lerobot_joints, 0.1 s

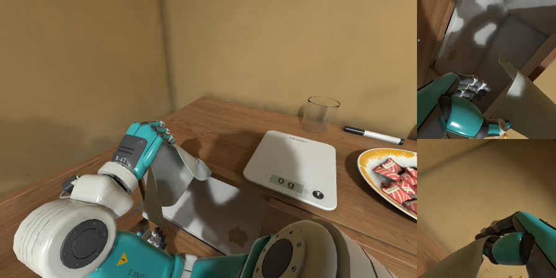R joints 39 3 -20 134 -95 -95 20, 309 -250 921, 16 -87 -47, 7 -47 88, 0, tips 9 31 80, 13 35 82, 2 35 82, -8 30 80, -18 32 72. L joints 47 4 -65 74 128 -40 85, 306 -182 748, -12 -78 62, 9 61 79, 38, tips 10 -6 82, 14 -54 83, 3 -55 83, -8 -55 80, -18 -55 72. Torso joints 172. Head -60 33. Camera 119 -78 1080, 42 -73 -55, -87 -50 0
{"right_j1.pos": 39.5, "right_j2.pos": 3.2, "right_j3.pos": -20.4, "right_j4.pos": 133.6, "right_j5.pos": -95.3, "right_j6.pos": -95.4, "right_j7.pos": 19.5, "right_grip.pos": 0, "right_thumb_x.pos": 9.0, "right_thumb_y.pos": 30.7, "right_thumb_z.pos": 80.2, "right_index_x.pos": 13.4, "right_index_y.pos": 35.0, "right_index_z.pos": 82.3, "right_middle_x.pos": 2.3, "right_middle_y.pos": 35.4, "right_middle_z.pos": 82.1, "right_ring_x.pos": -8.2, "right_ring_y.pos": 30.2, "right_ring_z.pos": 80.5, "right_little_x.pos": -17.8, "right_little_y.pos": 31.9, "right_little_z.pos": 72.2, "left_j1.pos": 46.7, "left_j2.pos": 3.8, "left_j3.pos": -65.0, "left_j4.pos": 74.1, "left_j5.pos": 127.6, "left_j6.pos": -40.1, "left_j7.pos": 85.2, "left_grip.pos": 61, "left_thumb_x.pos": 9.8, "left_thumb_y.pos": -6.2, "left_thumb_z.pos": 82.3, "left_index_x.pos": 13.7, "left_index_y.pos": -54.5, "left_index_z.pos": 82.6, "left_middle_x.pos": 2.6, "left_middle_y.pos": -54.6, "left_middle_z.pos": 82.7, "left_ring_x.pos": -8.0, "left_ring_y.pos": -54.6, "left_ring_z.pos": 80.1, "left_little_x.pos": -18.5, "left_little_y.pos": -55.5, "left_little_z.pos": 71.9, "t1.pos": 171.6, "pan.pos": -60.0, "tilt.pos": 33.0}

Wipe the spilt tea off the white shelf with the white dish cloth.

{"right_j1.pos": 39.5, "right_j2.pos": 3.2, "right_j3.pos": -20.4, "right_j4.pos": 133.5, "right_j5.pos": -95.3, "right_j6.pos": -95.4, "right_j7.pos": 19.6, "right_grip.pos": 0, "right_thumb_x.pos": 11.6, "right_thumb_y.pos": 42.0, "right_thumb_z.pos": 74.7, "right_index_x.pos": 13.1, "right_index_y.pos": 26.5, "right_index_z.pos": 78.4, "right_middle_x.pos": 3.2, "right_middle_y.pos": 31.9, "right_middle_z.pos": 80.7, "right_ring_x.pos": -8.2, "right_ring_y.pos": 30.6, "right_ring_z.pos": 80.5, "right_little_x.pos": -18.2, "right_little_y.pos": 32.4, "right_little_z.pos": 72.2, "left_j1.pos": 46.6, "left_j2.pos": 0.9, "left_j3.pos": -64.7, "left_j4.pos": 72.7, "left_j5.pos": 127.5, "left_j6.pos": -39.0, "left_j7.pos": 85.0, "left_grip.pos": 54, "left_thumb_x.pos": 9.9, "left_thumb_y.pos": -8.1, "left_thumb_z.pos": 81.7, "left_index_x.pos": 13.7, "left_index_y.pos": -52.4, "left_index_z.pos": 82.5, "left_middle_x.pos": 2.6, "left_middle_y.pos": -52.4, "left_middle_z.pos": 82.6, "left_ring_x.pos": -8.0, "left_ring_y.pos": -52.0, "left_ring_z.pos": 80.1, "left_little_x.pos": -18.5, "left_little_y.pos": -53.1, "left_little_z.pos": 71.9, "t1.pos": 171.6, "pan.pos": -59.9, "tilt.pos": 33.1}
